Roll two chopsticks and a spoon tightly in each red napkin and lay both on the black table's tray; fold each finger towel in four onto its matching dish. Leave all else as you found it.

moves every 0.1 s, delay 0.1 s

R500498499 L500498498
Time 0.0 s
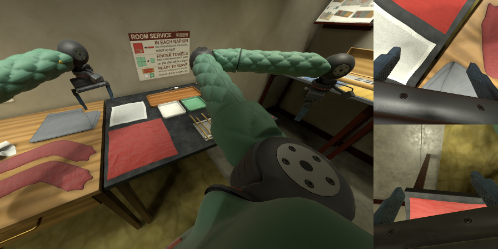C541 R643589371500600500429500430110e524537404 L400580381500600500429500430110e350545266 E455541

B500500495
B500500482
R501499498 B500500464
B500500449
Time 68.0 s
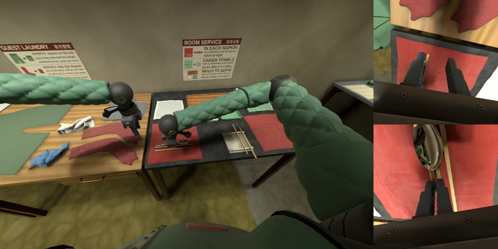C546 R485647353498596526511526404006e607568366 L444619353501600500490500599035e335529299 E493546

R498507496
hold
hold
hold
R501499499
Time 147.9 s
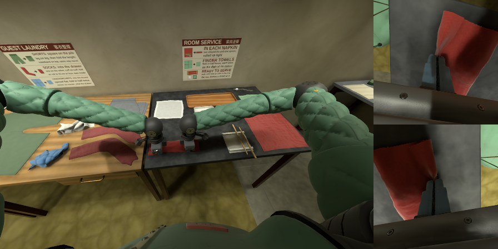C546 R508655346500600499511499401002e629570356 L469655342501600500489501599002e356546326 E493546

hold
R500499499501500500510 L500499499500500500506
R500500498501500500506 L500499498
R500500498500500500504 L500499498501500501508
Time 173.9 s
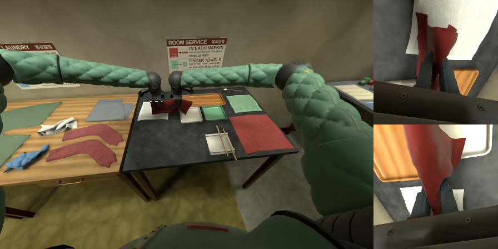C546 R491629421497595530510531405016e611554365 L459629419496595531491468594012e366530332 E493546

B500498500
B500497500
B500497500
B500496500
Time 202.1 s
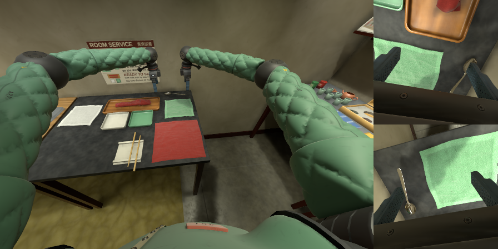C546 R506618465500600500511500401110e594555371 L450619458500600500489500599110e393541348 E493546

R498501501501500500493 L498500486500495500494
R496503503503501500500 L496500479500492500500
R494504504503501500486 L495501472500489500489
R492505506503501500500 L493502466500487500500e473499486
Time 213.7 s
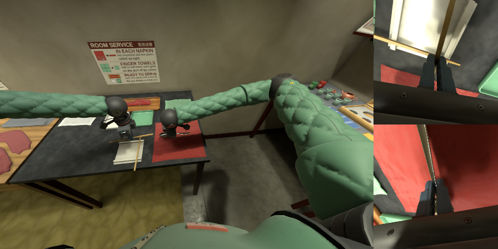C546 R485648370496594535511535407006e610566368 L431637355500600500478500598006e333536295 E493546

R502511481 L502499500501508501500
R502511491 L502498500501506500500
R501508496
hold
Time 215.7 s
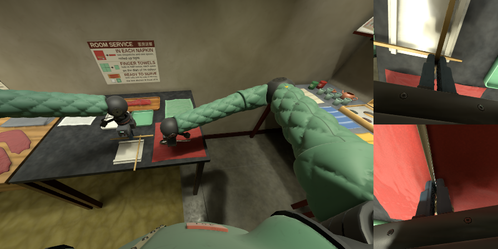C546 R485654363497594534511534407006e609571367 L432636355500600500488500599006e333536295 E493546

hold
hold
R501500499500500500510
hold
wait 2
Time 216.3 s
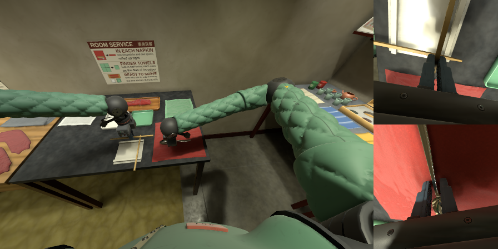C546 R485654363497594534511534406016e609571367 L432636355500600500488500599006e333536295 E493546

hold
hold
R501495498
R502489496
R506483493499500501500
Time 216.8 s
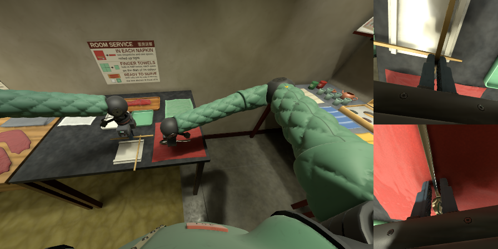C546 R485654363497594534511534406016e609571367 L432636355500600500488500599006e333536295 E493546

R512480491497500500505
R521479489495500500500
R528481488493500499506e521487494
R535487489492500499500e527487491
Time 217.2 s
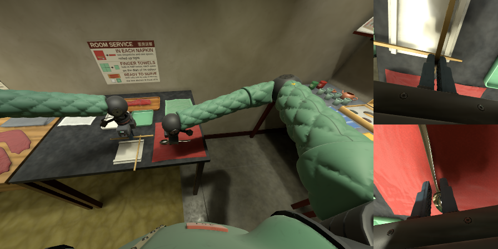C546 R490646360496595530511530405019e614567366 L432636355500600500488500599006e333536295 E493546

R537493491492500499500
R538498492492500499500 L506501500
R538498492493500499504 L512500502
R538499493493500499500 L520501503e511499516
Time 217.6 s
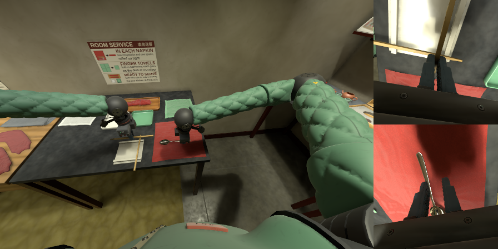C546 R504642356498598519511519403022e629563360 L432637356500600500488500599006e333536296 E493546

R538500493493500499500 L527502504
R538499492493500499500 L533502506
R539499492493500499504e527493482 L537503507
R534499493494500499500 L537503507500501500500
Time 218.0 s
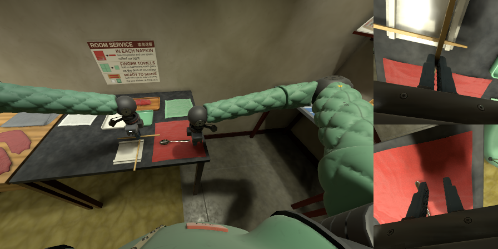C546 R519642353499600509511509401026e645562351 L442638358500600500488500599006e340535306 E493546

R530499494494500499500 L538502507
R523500495495500500500 L538503507e525503528
R516499497497500500500 L538504506e526503527
R509499498 L539505506e528505527
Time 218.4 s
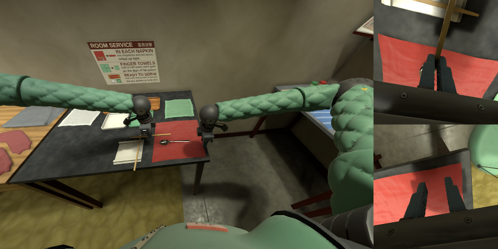C546 R531642351499600501511501401030e655560342 L457639361500600500489500599006e350536319 E493546

L538506506e527509525
R501500499 L538507506e527508524
L537509505e528510523
L538510504e528511522
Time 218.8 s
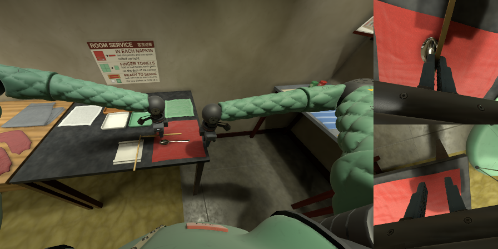C546 R533642351500600500511500401030e657560341 L472642364499600500489500599006e363537331 E493546

L537510504e526510520
L534509504e523510517
L529508503e521510514
L522506502500500500500e514510509
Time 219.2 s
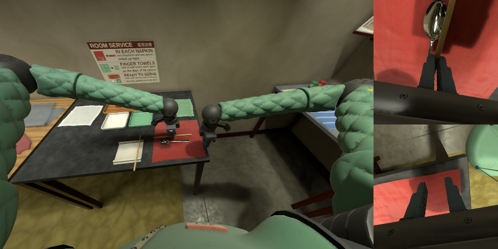C546 R533642351500600500511500401030e657560341 L487646366500600500489500599006e376541340 E493546

L516504501e510508506
L508502500e503503502
hold
L501501499
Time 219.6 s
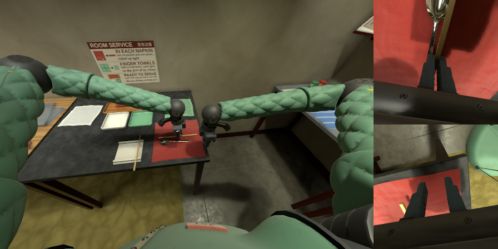C546 R533642351500600500511500401030e657560341 L493648366500600500489500599006e382543344 E493546

hold
hold
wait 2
L500500499
hold
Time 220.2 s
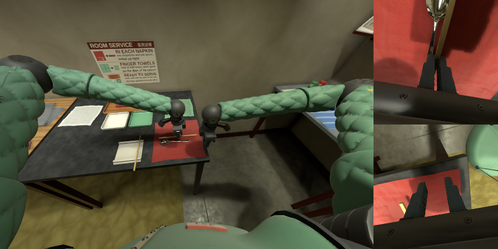C546 R533642351500600500511500401030e657560341 L493648366500600500489500599006e382543344 E493546

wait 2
L502501499
L502503499500499500500
L502505499500498500500
L502506499500497500500
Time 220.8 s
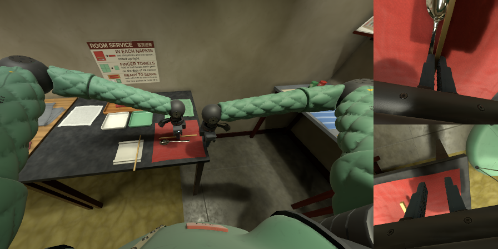C546 R533642351500600500511500401030e657560341 L493649366500600500489500599006e382543344 E493546

L503506499
L503505499500498500500
L502505499500498500500
L502505498500498500500
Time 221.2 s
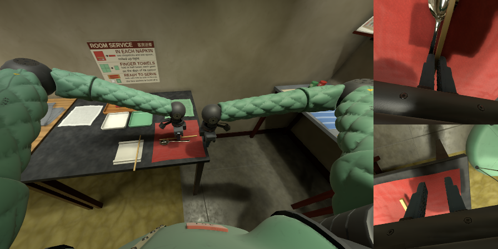C546 R533642351500600500511500401030e657560341 L494651366500600500486500599006e383545345 E493546

L502506498500498500500
L502504499
hold
hold
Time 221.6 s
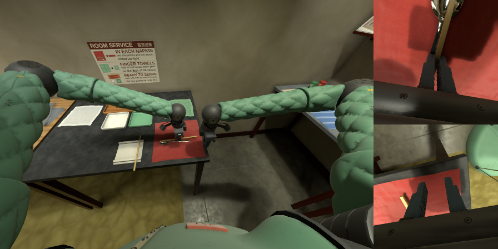C546 R533642351500600500511500401030e657560341 L494654366500600500483500599006e383547345 E493546

hold
hold
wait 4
L502500499500500500507
hold
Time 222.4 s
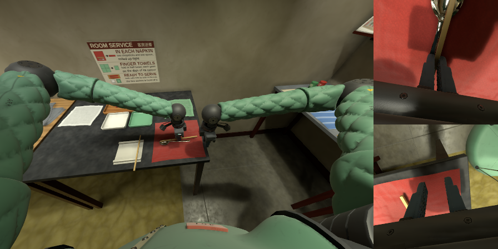C546 R533642351500600500511500401030e657560341 L494653366500600500483500599006e383547345 E493546

hold
hold
hold
hold
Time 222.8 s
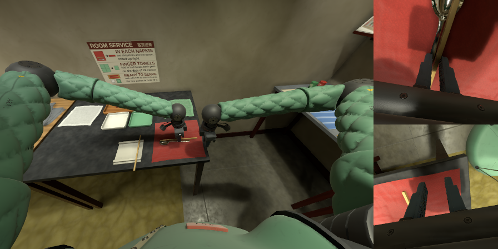C546 R533642351500600500511500401030e657560341 L495654366500600499483501599013e384547345 E493546

L500494500
L499488499
L496484498501503500500
L492485496501507500503
L485486494500512500500
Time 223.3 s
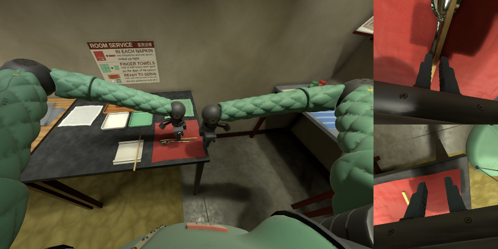C546 R533642351500600500511500401030e657560341 L494650366500600500484500599013e382545344 E493546

L480489493500516500505
L477491492500518501500
L478493492500518501500e478491485
L479494491500518500500
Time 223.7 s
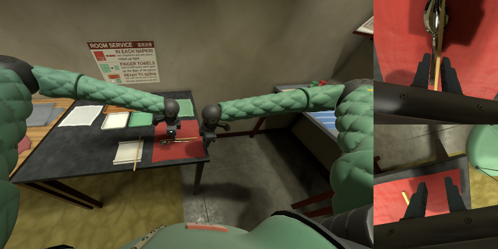C546 R533642351500600500511500401030e657560341 L486645364500600500505500600018e374541339 E493546

L479496491500518500500
L479498491500518500500
L480498491500518501503
L480499491500518501500
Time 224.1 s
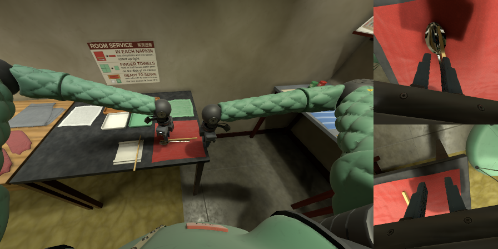C546 R533642351500600500511500401030e657560341 L477643360501600500530500595018e366538333 E493546

L480499490500518500500e479496482
L479499491500518500500
L480498491500518500500
L480499491500518501500
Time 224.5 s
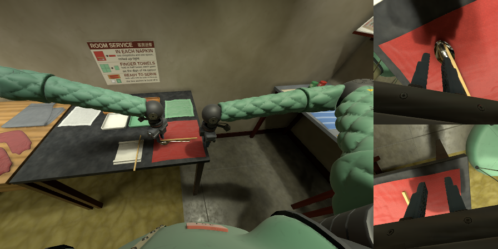C546 R533642351500600500511500401030e657560341 L468643357500600500554500584021e359536327 E493546

L480499491500518501500
L479499490500518500500
L479499490500517500503
L479499491500517500500e480497478
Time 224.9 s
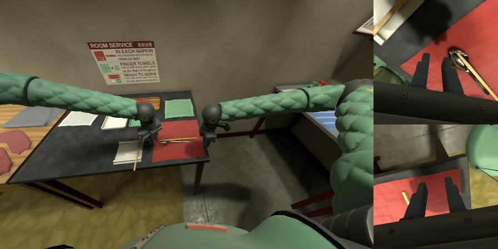C546 R533642351500600500511500401030e657560341 L459642353500600500574500567021e351535320 E493546

L480499491500518500500
L481500491500518501500
L480502490500518501500
L479504491500518500500
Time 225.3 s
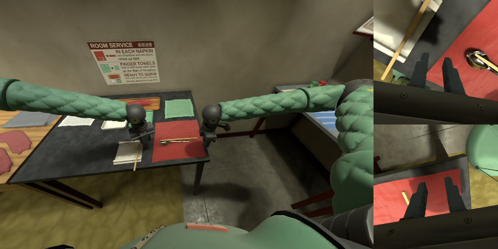C546 R533642351500600500511500401030e657560341 L450642350500600500589500546024e345534312 E493546

L478507490500517500500
L480508491500516500500e481511476
L485508493500514501500e481518478
L488507495500511501500e484517481
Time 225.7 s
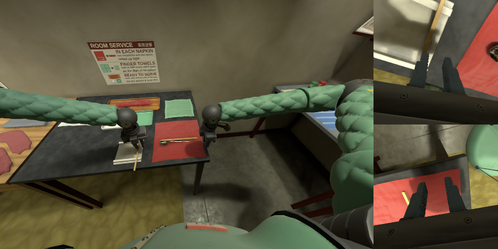C546 R533642351500600500511500401030e657560341 L441645346501600500597499523024e338536304 E493546

L492505496500507500500
L496502497500504500500
hold
hold
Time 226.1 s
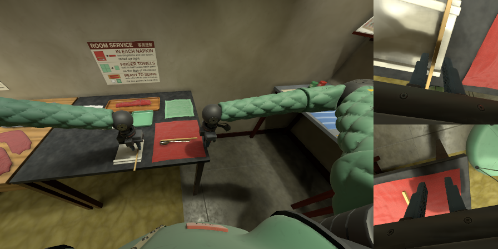C546 R533642351500600500511500401030e658560341 L437647345500600500599500511024e334540299 E493546

hold
L501506500
L501512500
L501516499
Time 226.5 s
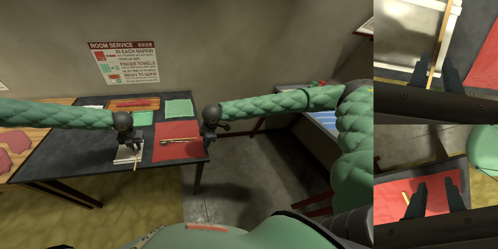C546 R533642351500600500511500401030e657560341 L437649345500600500599500511024e334540300 E493546

L501514500
L501509499
hold
hold
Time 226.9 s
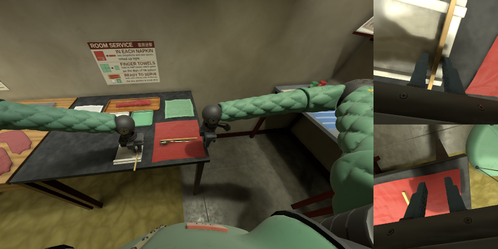C546 R533642351500600500511500401030e657560341 L437654345500600500599500511024e335543301 E493546

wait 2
L501499500501499500497
hold
L501500499500500500500
L501500499500501501497
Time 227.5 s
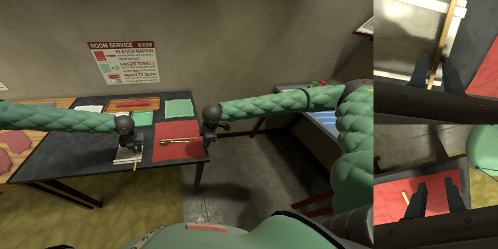C546 R533642351500600500511500401030e657560341 L437654345500600501599500512022e335543301 E493546

hold
L501499499500500500497
hold
L501500499500500500497
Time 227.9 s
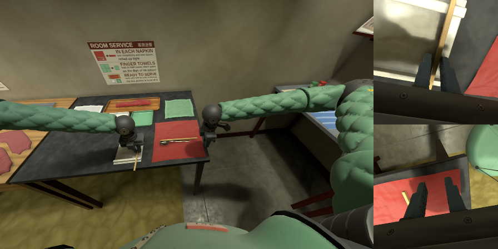C546 R533642351500600500511500401030e657560341 L437654345500600500599500511016e335543301 E493546

hold
L502500499500500500497
hold
L501499499500500500497
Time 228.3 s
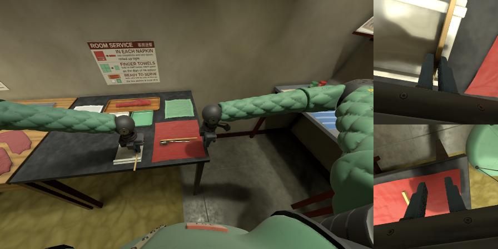C546 R533642351500600500511500401030e657560341 L437654345500600500599500512009e335544301 E493546

hold
hold
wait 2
L501494499
L502488499
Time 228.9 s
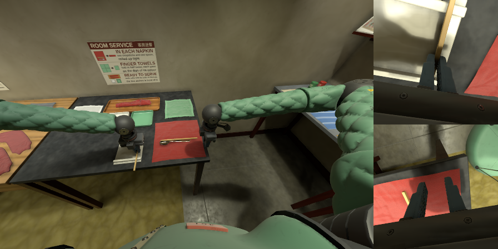C546 R533642351500600500511500401030e657560341 L437654345500600500599500512006e335543301 E493546

L504482500500497501500
L507481501500494501500e500492499
L512483504500489500500e502492503
L515487505500485500500e505496507
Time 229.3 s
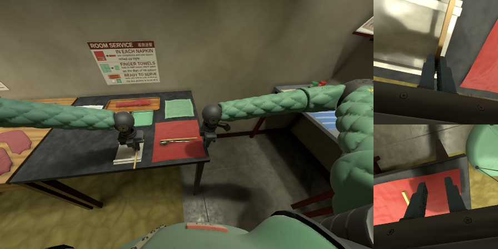C546 R533642351500600500511500401030e658560341 L438648345499600500599501516006e335540301 E493546

L518490506500483500500e506498510
L518492505500483500500
L520493506500482500500
L521495506500482500500
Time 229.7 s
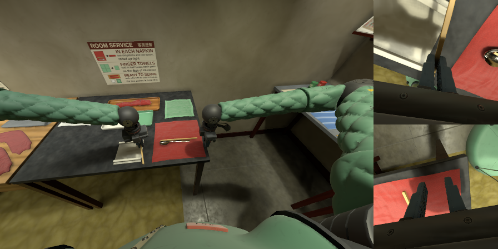C546 R533642351500600500511500401030e657560341 L444643348500600500593500537006e339539306 E493546

L522498506500483500500
L524499506500482500500
L524500506500483500500e514502517
L524501506500482500500
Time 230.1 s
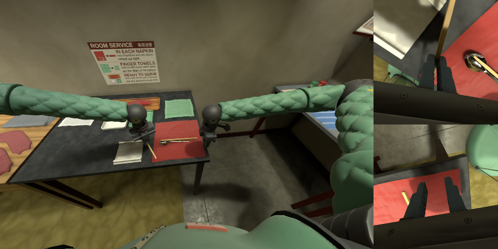C546 R533642351500600500511500401030e657560341 L453642351500600500580500560006e345540314 E493546

L524501506501482500500
L524501505500483500500
L523500506500483500500
L524501506500483500500
